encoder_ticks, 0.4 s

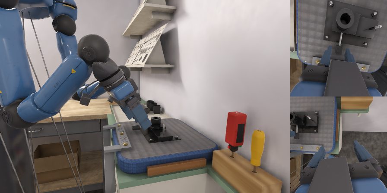R joints 19 2 129 22 -106 -33, 482 -266 219, 47 23 -85, 44 -90 0, 94. L joints -31 7 109 -13 -104 41, 473 31 129, 29 8 -95, 24 -97 0, 44. Torso joints 804. Base. Camera 491 -733 368, 3 98 -17, 100 -3 1
2260,2072,3519,2303,838,1667,94,1691,2133,3288,1902,868,2513,44,804,0,0,2048

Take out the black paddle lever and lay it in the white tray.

2262,2073,3518,2305,839,1666,94,1687,2126,3278,1902,890,2521,44,804,0,0,2048
